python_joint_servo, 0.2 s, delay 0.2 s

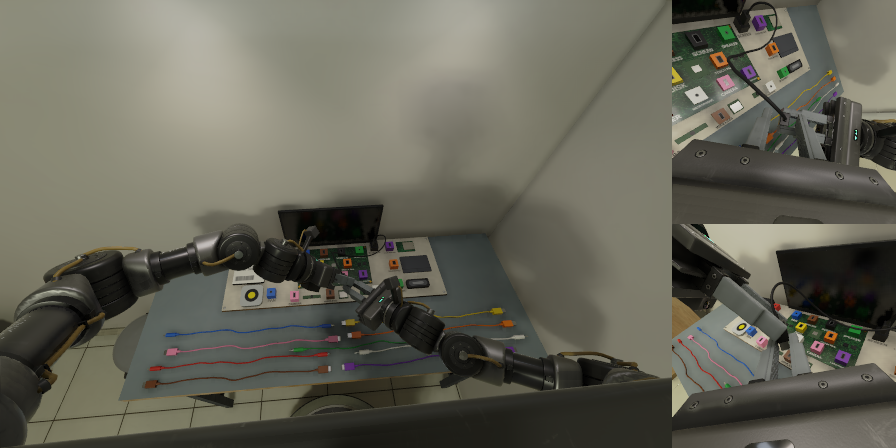R joints 10 36 -68 111 17 -22 27, 433 -72 165, 70 61 -37, 66 -75 -1, 16. L joints 52 22 -83 99 -39 -18 102, 446 -54 187, 9 -71 -70, -65 -57 50, 34. Torso joints 918. Base. Head -5 52. Camera 125 -6 827, 61 -5 -79, -9 -100 0
right.servo_j([0.179, 0.636, -1.180, 1.942, 0.302, -0.387, 0.474])
right.gripper.move(0.016)
left.servo_j([0.911, 0.387, -1.456, 1.728, -0.673, -0.319, 1.782])
left.gripper.move(0.034)
torso.move(0.918)
base.move(0.000, 0.000, 0.000)
head.move(-0.086, 0.906)

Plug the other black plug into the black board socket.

right.servo_j([0.180, 0.636, -1.180, 1.940, 0.302, -0.385, 0.475])
right.gripper.move(0.000)
left.servo_j([0.916, 0.385, -1.459, 1.721, -0.675, -0.309, 1.778])
left.gripper.move(0.000)
